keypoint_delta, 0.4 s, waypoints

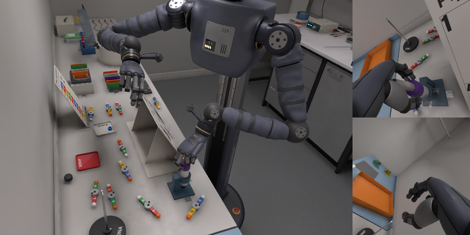R -105 474 760, -5 82 -58, 29 -54 -79, 31, tips 15 23 124, 24 70 126, 6 70 125, -10 40 66, -21 39 59. L 79 754 785, 1 100 -1, 74 0 67, 42, tips 15 -17 124, 24 -74 125, 6 -75 125, -10 -41 60, -22 -40 53. Base. Camera 902, 3 57 82, 100 -6 0

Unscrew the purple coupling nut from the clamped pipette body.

R499500500499503504501498497t500500500i500500500m500500500r500500500l500500500 L500500499510500454489500551t500498500i500500500m501501500r500500503l500501506 B500500500
